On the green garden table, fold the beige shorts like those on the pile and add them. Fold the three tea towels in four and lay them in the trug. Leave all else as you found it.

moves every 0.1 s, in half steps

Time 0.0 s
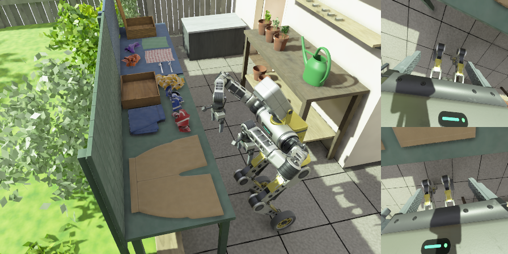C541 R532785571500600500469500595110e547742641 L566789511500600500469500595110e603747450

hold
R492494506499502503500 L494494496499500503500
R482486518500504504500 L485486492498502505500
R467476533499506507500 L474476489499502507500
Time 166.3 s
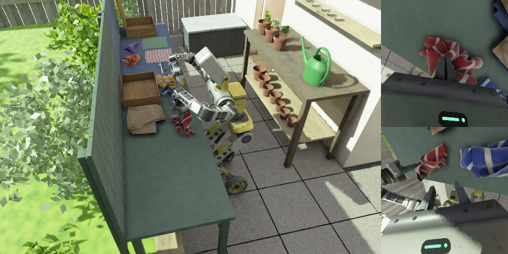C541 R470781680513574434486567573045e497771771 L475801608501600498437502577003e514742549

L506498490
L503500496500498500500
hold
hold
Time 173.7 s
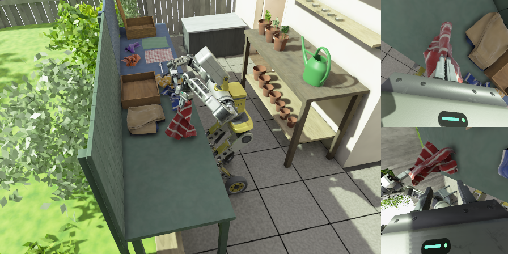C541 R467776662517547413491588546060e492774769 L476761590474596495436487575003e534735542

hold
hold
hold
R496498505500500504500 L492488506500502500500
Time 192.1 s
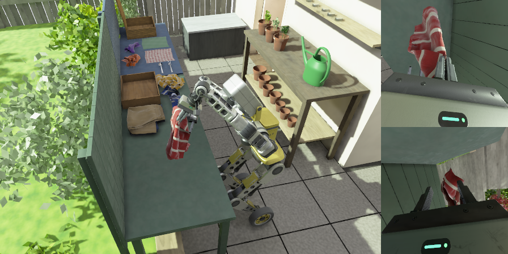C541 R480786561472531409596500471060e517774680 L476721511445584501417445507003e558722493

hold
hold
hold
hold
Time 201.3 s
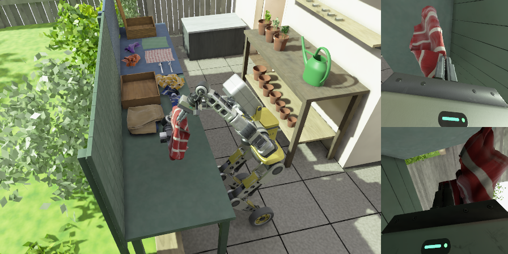C541 R463783514515526405599501516002e489781629 L476721511445584501416445507003e558722493

hold
hold
hold
R499500503
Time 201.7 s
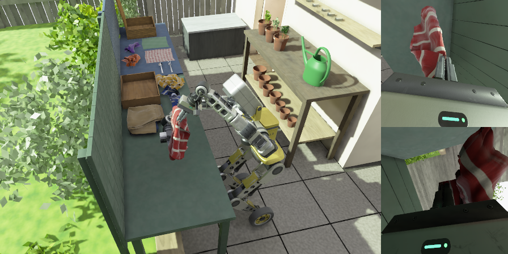C541 R463783514515526405599501516002e489781629 L476721511445584501416445507003e558722493

R497498513502500499500
R496496527502502499500
R493492544504504500500
R493488556506504499500
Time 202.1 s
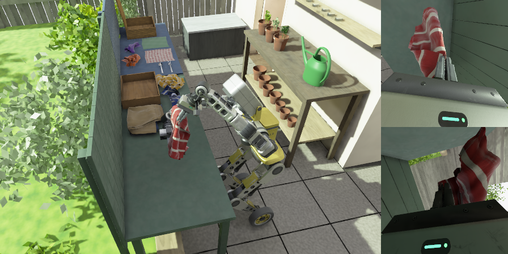C541 R462782521513528405599500514002e490780634 L476721511445584501416445507003e558722493

R493482560506504499500
R492480558504506500500
R493474556
R494470555
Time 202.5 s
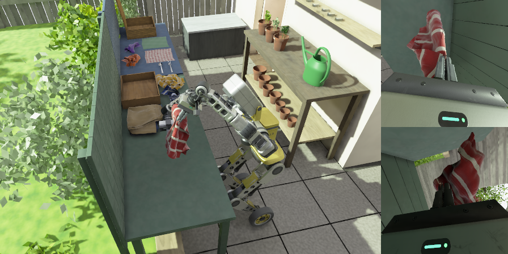C541 R460777534510530405599500511002e492777644 L476721511445584501416445507003e558722493

R495464552502500499500
R497462547
R498466535
R497476524
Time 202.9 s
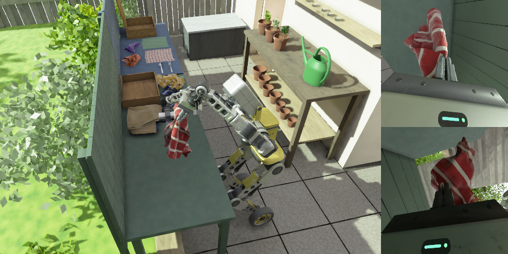C541 R460769543511531406599499511002e494775650 L476721511445584501416445507003e558722493

R497486513
hold
hold
hold
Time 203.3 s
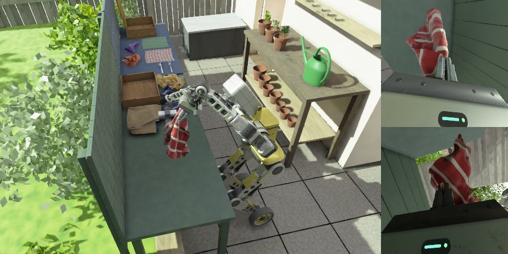C541 R459768544511531406599499511002e495774650 L476721511445584501416445507003e558722493

hold
hold
hold
hold
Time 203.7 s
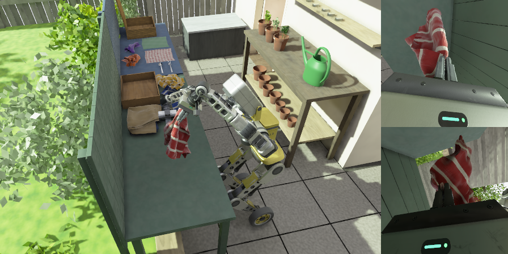C541 R459768544511531406599499511002e495774650 L476721511445584501416445507003e558722493

hold
hold
hold
hold
hold
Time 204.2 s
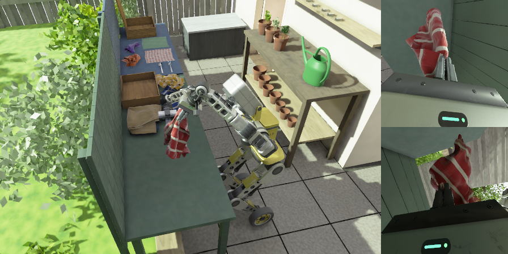C541 R459768544511531406599499511002e495774650 L476721511445584501416445507003e558722493

hold
hold
hold
hold
hold
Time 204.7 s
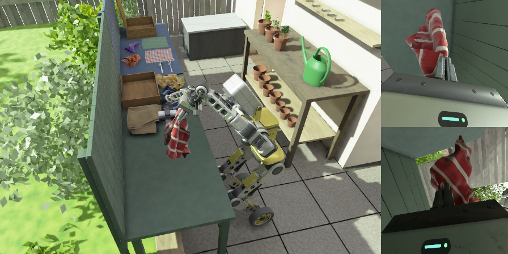C541 R459768544511531406599499511002e495774650 L476721511445584501416445507003e558722493

R499490512503500501500
R498478523504500500500
R498464539507502501500
R498456548510502502500e515464520
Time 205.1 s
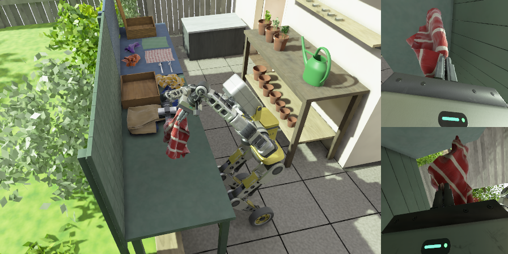C541 R459764549510534406599499511002e496771652 L476721511445584501416445507003e558722493

R498450553512502501500
R498450553512502501500
R500450552513502503500
R501448549512502501500
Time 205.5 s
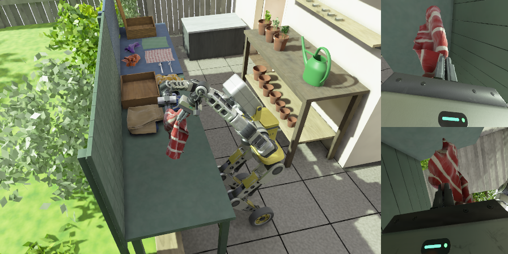C541 R459753560508542410600500509002e499764655 L476721511445584501416445507003e558722493

R502446548510502502500
R503446546510500502500
R503444546510502502500
R505444545509502500500
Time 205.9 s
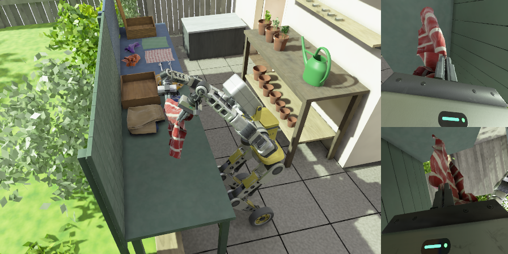C541 R459741570507549413600500508002e501757655 L476721511445584501416445507003e558722493

R505444545509502500500
R506442542509502500500
R508440541507504501500 L500500500
R508442541507504501500
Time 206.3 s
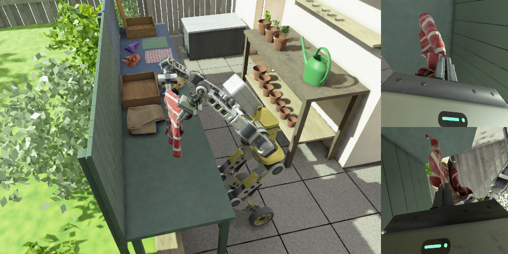C541 R461729580505554416600500506002e503748652 L476721511445584501416445507003e558722493

R506454533507502501500
R505468522
R502482513
R499494507500502500500
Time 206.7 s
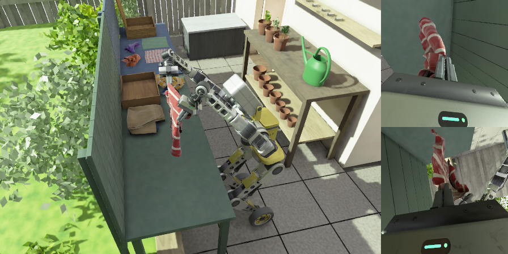C541 R462721584505557418600500506002e505743648 L476721512445584502417445507003e558722493

hold
hold
hold
hold
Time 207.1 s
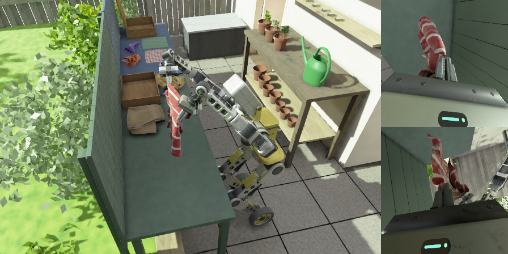C541 R462721584504557418600500505002e505742648 L476721512445584502417445507003e558722493

hold
hold
hold
hold
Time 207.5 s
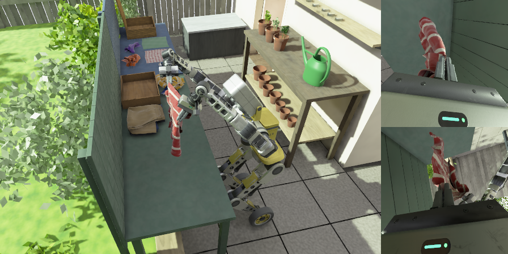C541 R462721584504557418600500505002e505742648 L476721512445584502417445507003e558722493

hold
R497494504e504490503 L502494495e501492502
R497480504e504478503 L502482495e501480502
R499466503e501466502 L502466495e501466502
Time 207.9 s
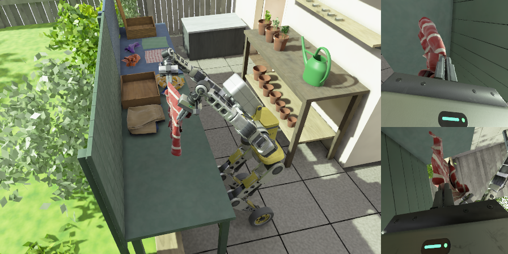C541 R462719584504558418600500505002e506740648 L476719512445584502417445507003e558720493

R499454503e501458497 L499454494e496458506
R500448504e502452495 L499448494e495456512
R498454505e501456497 L500454496e496458506
R497460504e501460502 L502460495e500460500
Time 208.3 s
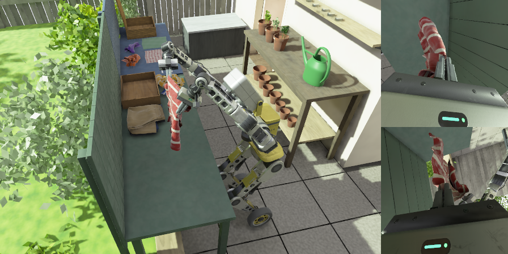C541 R462709585504558418600500505002e506730647 L476709512445584502417445507003e557711495

R496462502e498462501 L501462493e501460497
R498460501e498462501 L501460493e501460497
R497460504e499462503 L502460495e501460497
R497460504e501460502 L502460495e500460500
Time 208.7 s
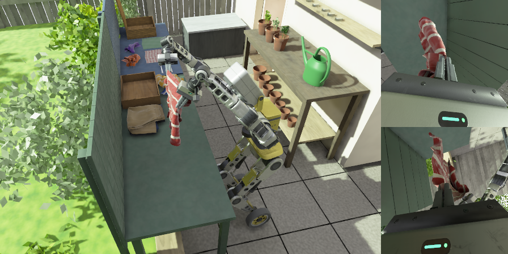C541 R462700584504558418600500505002e506721647 L476700512445584502417445507003e557702495

R497462504e499462503 L499462494e500460500
R499462503e499464503 L499462494e499460498
R497462504e500464504 L502462495e501460497
R497466504e499466507 L502466495e503462492
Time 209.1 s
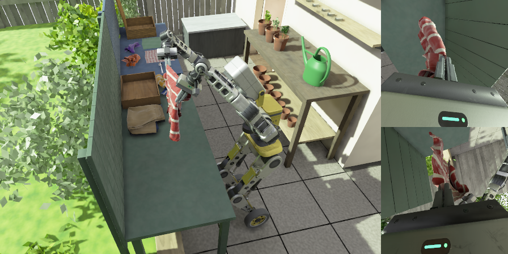C541 R462692584504558418600500505002e506713647 L476691512445584502417445507003e557694495

R497476504e498474514 L501476493e505464484
R497490504e497488513 Le504480487
hold
hold
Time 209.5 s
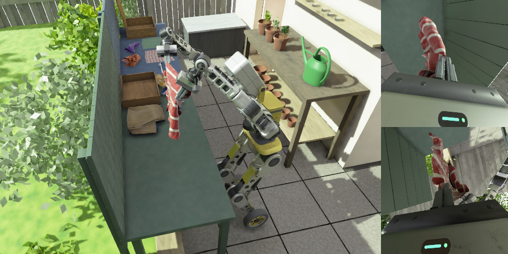C541 R462689584504558418600500505002e506709649 L476689512445584502417445507003e558689493

hold
L502498495
hold
hold
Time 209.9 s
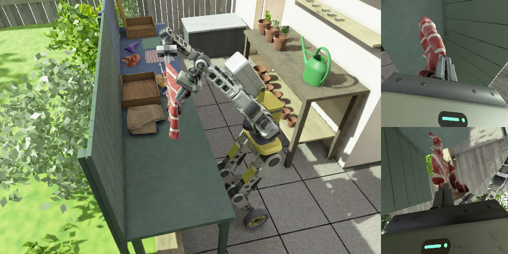C541 R462689584504558418600500505002e506709648 L476688512445584502417445507003e558689493

R503498487 L503506492502498499500
R509496469 L503514489504498500500
R515496445 L505524484507498501500
R518496430 L505532484510498502500
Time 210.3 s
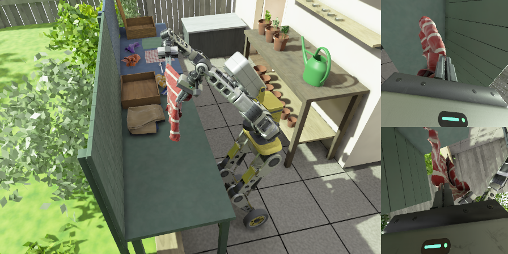C541 R464688576504557418600500505002e505709647 L477692510445583504417445504003e559690488

R521496422 L507540483513500503500
R521496422 L509546482513500503500
R521496422 L511552478514498502500
R520496425 L512558476516498501500
